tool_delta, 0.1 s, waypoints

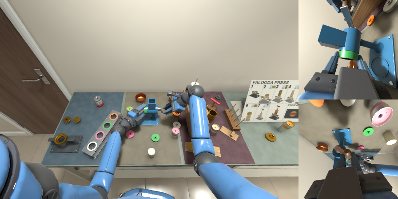R 100 665 465, -57 81 10, 2 13 -99, 21. L -34 718 509, 62 17 77, 0 98 -22, 57. Base. Camera 844, 0 77 64, 100 0 0

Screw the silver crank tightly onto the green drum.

R502489504505501499491 L497501504501500501491 B500499500
